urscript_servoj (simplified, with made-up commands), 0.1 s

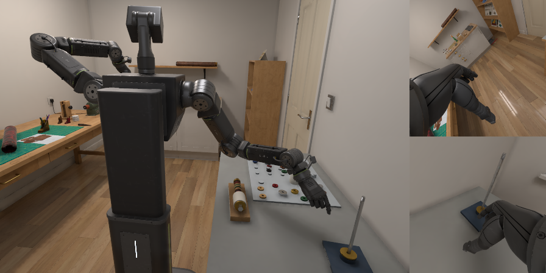R joints 32 19 119 103 -37 -56 37, -35 -675 119, 14 -40 -90, -95 -33 0, 42, tips 13 2 105, 12 77 106, 5 36 62, -9 34 54, -19 33 48. L joints -8 121 30 125 98 -62 52, 443 265 485, 0 0 -100, -100 0 0, 81, tips 13 10 103, 18 -89 104, 3 -89 105, -11 -90 102, -24 -88 86. Torso joints 833. Base. Camera -825 -333 626, 94 12 -31, 13 -99 2
right: servoj([0.5619, 0.3296, 2.0735, 1.8039, -0.6416, -0.9764, 0.6527])
right: rq_move(122)
right: set_thumb([0.013, 0.002, 0.105])
right: set_index([0.012, 0.077, 0.106])
right: set_middle([0.005, 0.036, 0.062])
right: set_ring([-0.009, 0.034, 0.054])
right: set_little([-0.019, 0.033, 0.048])
left: servoj([-0.1478, 2.1139, 0.5250, 2.1762, 1.7040, -1.0873, 0.9142])
left: rq_move(0)
left: set_thumb([0.013, 0.010, 0.103])
left: set_index([0.018, -0.089, 0.104])
left: set_middle([0.003, -0.089, 0.105])
left: set_ring([-0.011, -0.090, 0.102])
left: set_little([-0.024, -0.088, 0.086])
set_torso([0.833])
set_base([0.000, 0.000, 0.0000])

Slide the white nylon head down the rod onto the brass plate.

right: servoj([0.6637, 0.2323, 1.9489, 1.8764, -0.6707, -0.9855, 0.6278])
right: set_thumb([0.012, 0.001, 0.105])
right: set_index([0.013, 0.076, 0.106])
right: set_ring([-0.009, 0.034, 0.055])
right: set_little([-0.018, 0.033, 0.049])
left: servoj([-0.1467, 2.1122, 0.5248, 2.1767, 1.7048, -1.0877, 0.9135])
